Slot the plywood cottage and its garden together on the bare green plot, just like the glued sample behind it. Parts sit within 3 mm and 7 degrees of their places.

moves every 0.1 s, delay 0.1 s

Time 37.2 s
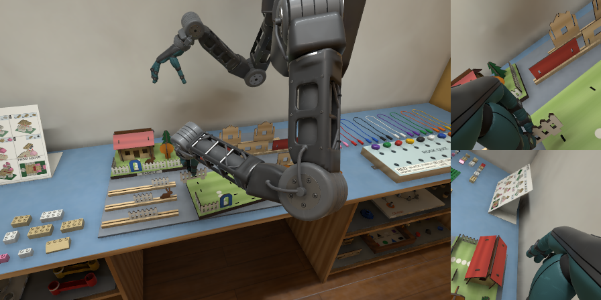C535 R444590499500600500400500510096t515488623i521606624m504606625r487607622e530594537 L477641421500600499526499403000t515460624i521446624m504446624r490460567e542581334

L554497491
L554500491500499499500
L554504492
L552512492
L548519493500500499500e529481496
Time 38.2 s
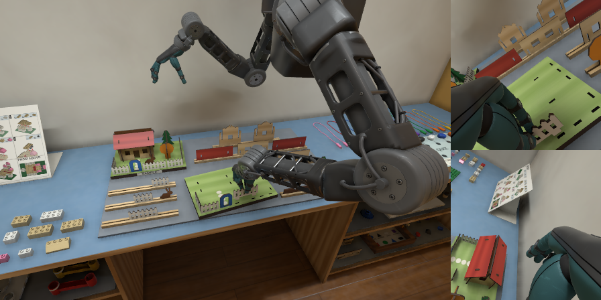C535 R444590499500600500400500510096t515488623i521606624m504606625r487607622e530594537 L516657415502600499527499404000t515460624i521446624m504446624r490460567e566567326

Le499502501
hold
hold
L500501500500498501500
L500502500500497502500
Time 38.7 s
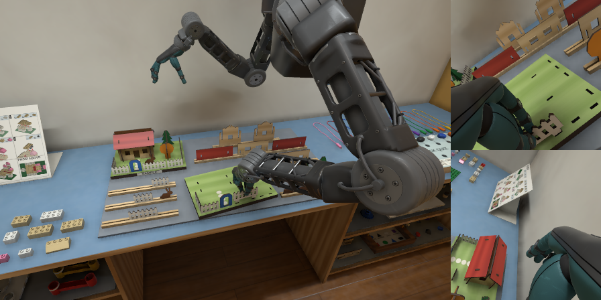C535 R444590499500600500400500510096t515488623i521606624m504606625r487607622e530594537 L516659415502600499527499404000t515460624i521446624m504446624r490460567e565568327

L501502501500497502500
L501502500501497502500
L501502500
L501503500
L500504501
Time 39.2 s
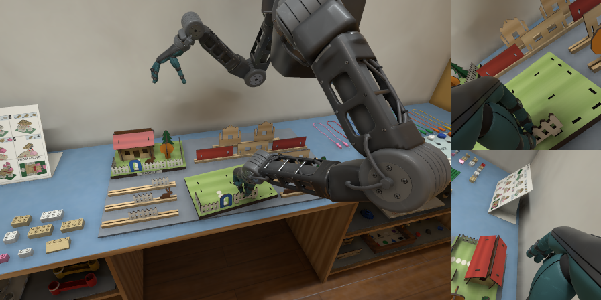C535 R444590499500600500400500510096t515488623i521606624m504606625r487607622e530594537 L517660415499600500531501405000t515460624i521446624m504446624r490460567e569568329

L499506500
L500507500
L500507500
L500505500
hold
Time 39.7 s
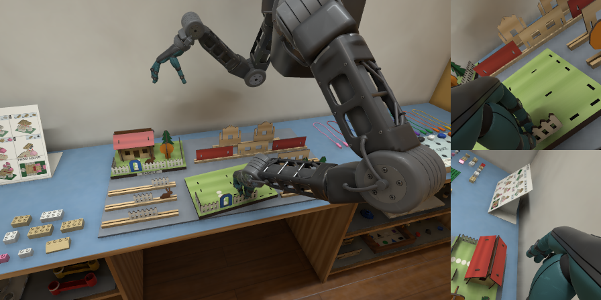C535 R444590499500600500400500510096t515488623i521606624m504606625r487607622e530594537 L517663416499600501531501405000t515460624i521446624m504446624r490460567e568569330

hold
Lt499498500i500503499m501502499
Lt501500500i500501500m500501500
Lt500502500i500498500m500498500
L500499500t500503499i500495500m499495500
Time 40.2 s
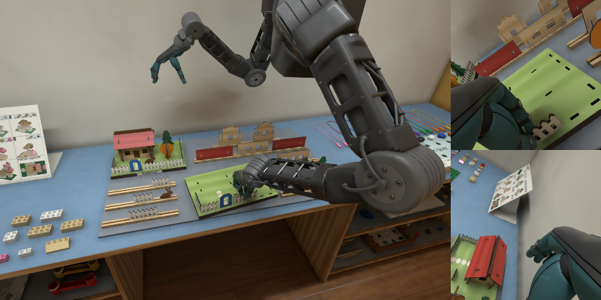C535 R444590499500600500400500510096t515488623i521606624m504606625r487607622e530594537 L517663415499600501531501405001t515462624i521446625m504446624r490460567e568569330

L500492500t500507499i500492500m500491500
L499484500t500508500i501492501m501492501
L495480500i502495501m502495502
L488479501
L473482501500501500500i501499500m502499500
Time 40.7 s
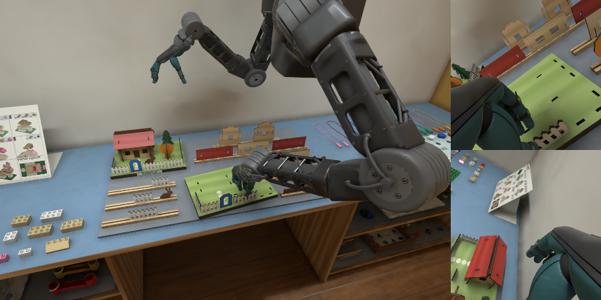C535 R444590499500600500400500510096t515488623i521606624m504606625r487607622e530594537 L515657415499600500531501405019t515470624i523437625m505437625r490460567e569567328

L460486501m501499500
L451489501499502500500
L449492501
L447493501500501500500e467517508
L447495501500501500500e468517511
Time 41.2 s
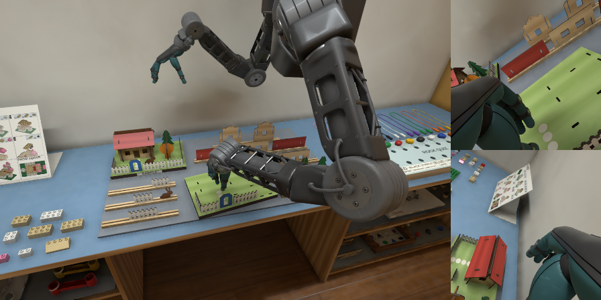C535 R444590499500600501400500510096t515488623i521606624m504606625r487607622e530594537 L492650416499600499529500404020t515471624i523436625m506436625r490460567e554573327

L448496502500502500500e467516512
L448497502e466516514
L448498501500501500500
L447498501500501500500
L447499501500502500500
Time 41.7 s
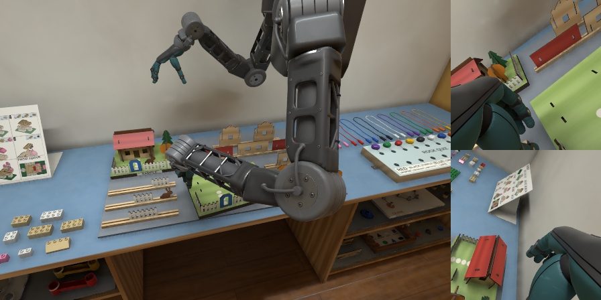C535 R444590499500600501400500510096t515488623i521606624m504606625r487607622e530594537 L461648416499600500526500404020t515471624i523436625m506436625r490460567e532582336

L448501501
L448504501500501501500
L448507501499501501500
L451513501
L457518501500501500500
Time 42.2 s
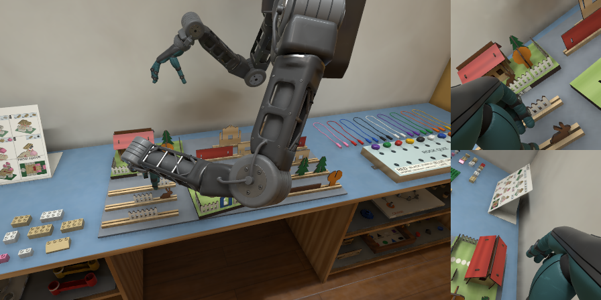C535 R444590499500600501400500510096t515488623i521606624m504606625r487607622e530594537 L436651416499600499524499403020t515471624i523436625m506436625r490460567e516585345

L472525500
L486528500
L496526499
L499519499
L499510499
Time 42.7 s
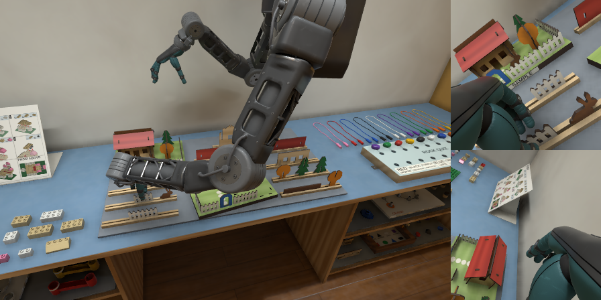C535 R444590499500600501400500510096t515488623i521606624m504606625r487607622e530594537 L426664416500600499523499403020t515471624i523436625m506436625r490460567e505587358

hold
hold
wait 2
Lt500494500i498503500m498504500
Lt500494501m498505500
Lt500494500i499503500m499505499
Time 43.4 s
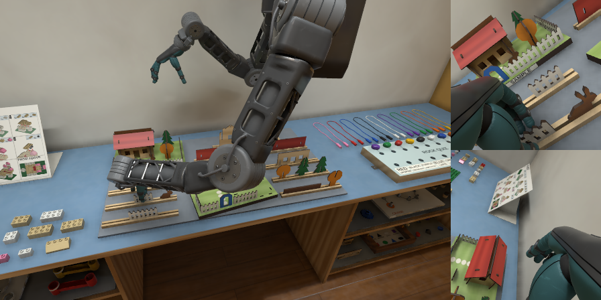C535 R444590499500600500400500510096t515488623i521606624m504606625r487607622e530594537 L425665416499600499523499403019t515470624i523436625m506436625r490460567e505588358

Lt501492499i500503500m500506498
Lt501491499i500504500m500506498
Lt501493499i500504500
Lt500495499i499505499m500505498
Lt500493498i499506498m500506498
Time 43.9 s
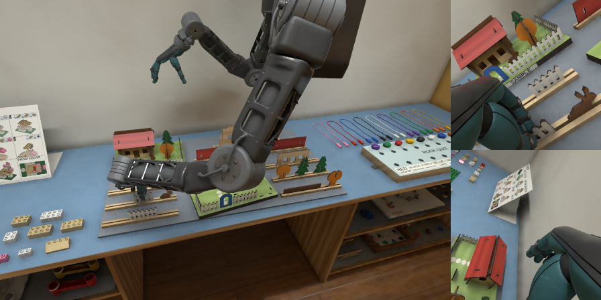C535 R444590499500600500400500510096t515488623i521606624m504606625r487607622e530594537 L425665416499600499523499403002t516460624i522442625m504444624r490460567e505588358

Lt500490497i499506498
Lt501487496i500507498m500506498
Lt501486495i500507498m500507497
Lt501485494i500507497m500507496
L500499500t500485494
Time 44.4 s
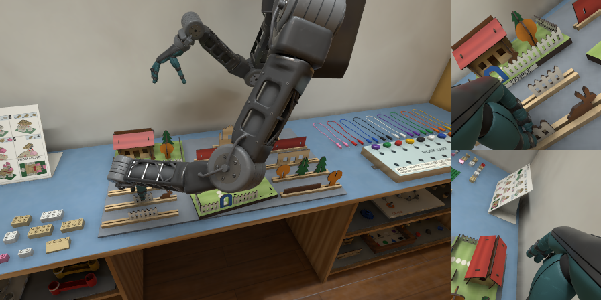C535 R444590499500600500400500510096t515488623i521606624m504606625r487607622e530594537 L426665416499600499523499403000t516459624i521445625m503445624r490460567e505588358

L500491500
L502482500
L508471501
L518465502
L532467502
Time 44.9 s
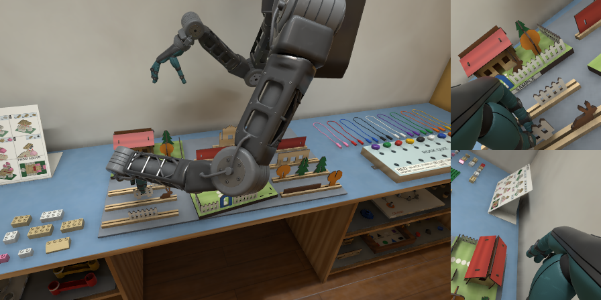C535 R444589499500600500400500510096t515488623i521606624m504606625r487607622e530594537 L428655416499600499523499403000t515459624i522444625m503445623r490460567e507587354

L543473502
L551480502
L553485503500499499500e535495477
L553490503
L554493503
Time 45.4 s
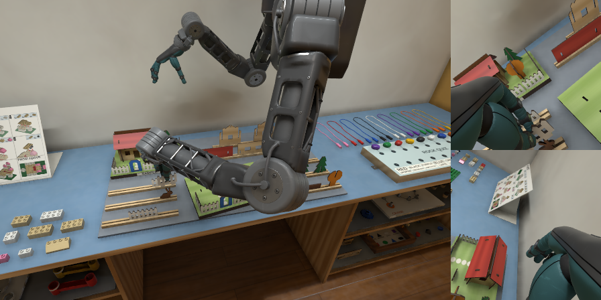C535 R444590499500600500400500510096t515488623i521606624m504606625r487607622e530594537 L452643418499600499524499403000t515459624i522444625m503445623r490460567e523584340

L554495502500499499500
L554497503
L554499503
L554500503501500499500e534487488
L555501502
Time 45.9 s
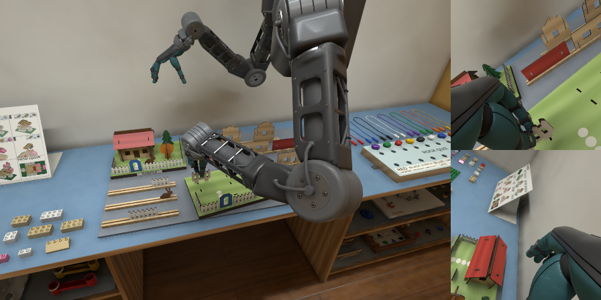C535 R444590499500600500400500510096t515488623i521606624m504606625r487607622e530594537 L481642419500600499525499403000t515459624i522444625m503445623r490460567e540577330

L555502503500499499500
L554503503
L554504503
L554506503500500499500
L554508503e537484502
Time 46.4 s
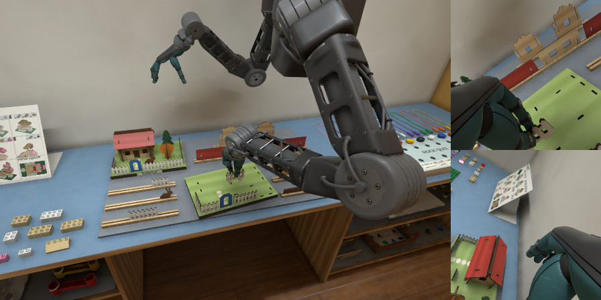C535 R444590499500600500400500510096t515488623i521606624m504606625r487607622e530594537 L510643421501600499526499404000t515459624i522444625m503445623r490460567e558569326

L552512503500499499500
L549516502
L537523501
L524528501
L512526501
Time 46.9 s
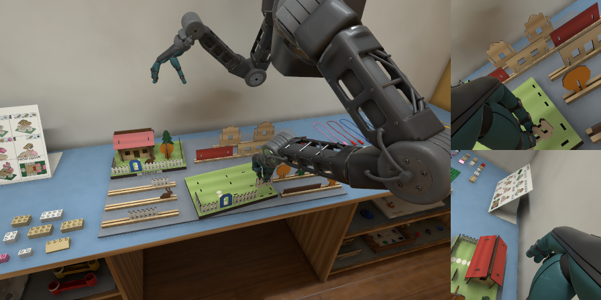C535 R444590499500600500400500510096t515488623i521606624m504606625r487607622e530593537 L534652423502600499527499404000t515459624i522444625m503445623r490460567e575562328

L503519500
L500511499
L499504500
hold
hold
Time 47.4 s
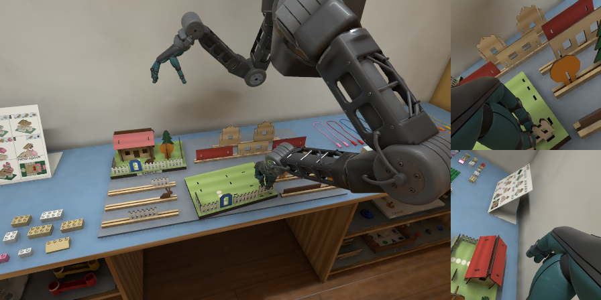C535 R444590499500600500400500510096t515488623i521606624m504606625r487607622e530593537 L536659423502600499527499404000t515459624i522444625m503445623r490460567e576565331

L500501500500499501500
L501502499501498502500
L501503499
L500503499
L499504500
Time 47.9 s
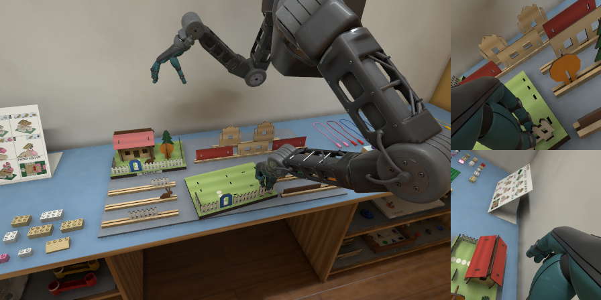C535 R444590499500600500400500510096t515488623i521606624m504606625r487607622e530593537 L536660423500600500529500404000t515459624i522444625m503445623r490460567e577565331

L500506500
L500507500
L500507500
L500505500
hold
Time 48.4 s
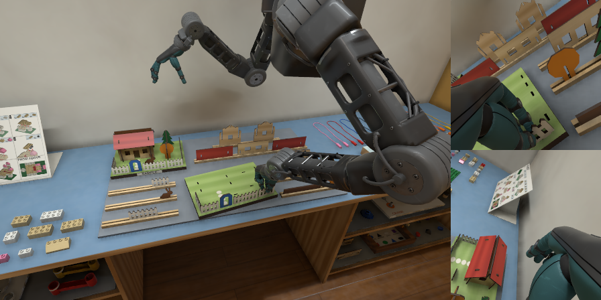C535 R444590499500600500400500510096t515488623i521606624m504606625r487607622e530593537 L536663423500600500529500404000t515459624i522444625m503445623r490460567e576566332

hold
Lt499498499i499504499m501504499
Lt500499500i500501500m500501500
Lt500501500i500499500m500499500
L500499500t500502500i500496500m499496500
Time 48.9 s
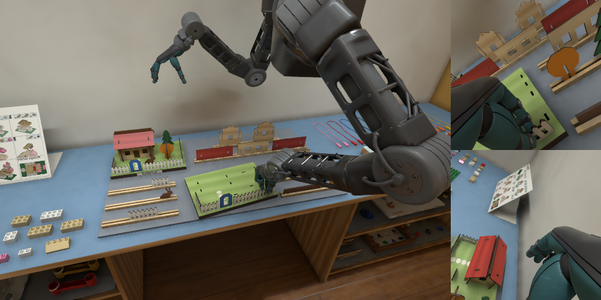C535 R444590499500600500400500510096t515488623i521606624m504606625r487607622e530593537 L536663423500600500529500404001t515461624i521444625m503445624r490460567e576566332

L500492500t500504500i500494500m499494500
L499483500t500510500i501491500m501491501
L495479499i502495500m502494501
L487480497t500506500
L472483494i501500501m502499501
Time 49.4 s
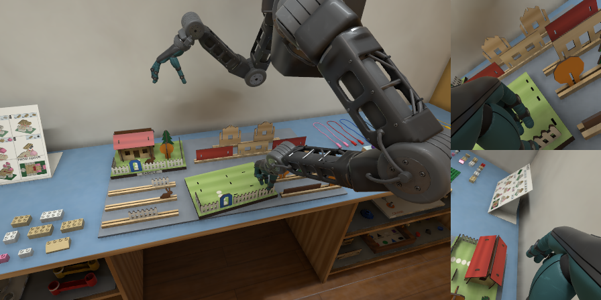C535 R444590499500600500400500510096t515488623i521606624m504606625r487607622e530593537 L535657422500600500529500404019t515470624i523436625m504436625r490460567e577564330

L458486491500501500500
L449489489e463507487
L447492488500501500500m501500500e462507489
L447494488
L446496488500501500500
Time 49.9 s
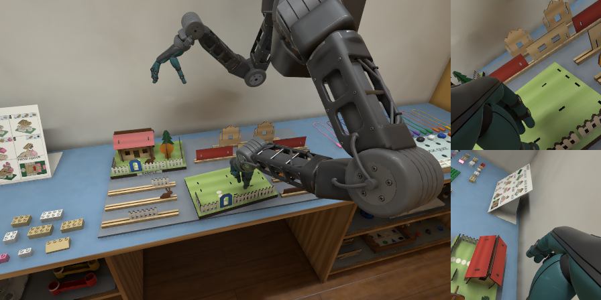C535 R444590499500600501400500510096t515488623i521606624m504606625r487607622e530594537 L511650417500600500527500404020t515471624i523436626m506436625r490460567e561566324

L445497488
L446497488500501501500
L446497488e471507503
L447498488
L446499489500501500500
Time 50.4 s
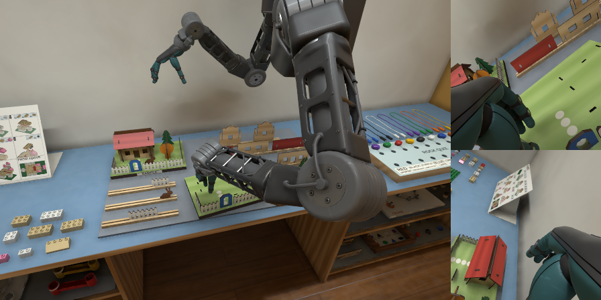C535 R444590499500600501400500510096t515488623i521606624m504606625r487607622e530594537 L482648410500600500526500403020t515471624i523436626m506436625r490460567e542568322

L446500489
L446500489
L447502488500501501500
L447504488
L447507488
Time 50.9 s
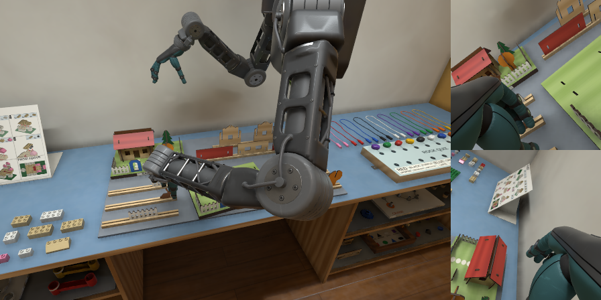C535 R444590499500600501400500510096t515488623i521606624m504606625r487607622e530594537 L451649403499600500524500403020t515471624i523436626m506436625r490460567e524575329

L449512489499501500500
L453517490
L467524493
L482528496500500501500
L495527498
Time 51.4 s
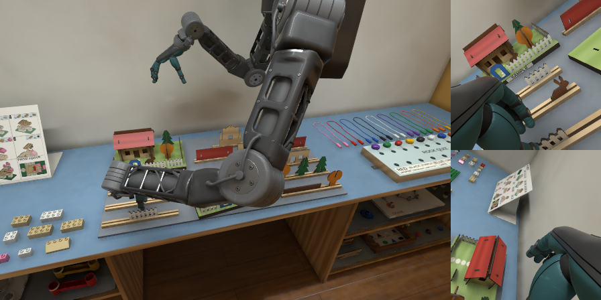C535 R444589499500600501400500510096t515488623i521606624m504606625r487607622e530594537 L431658398500600500523500403020t515471624i523436626m506436625r490460567e511580340

L499520499
L500511499
hold
hold
hold
hold
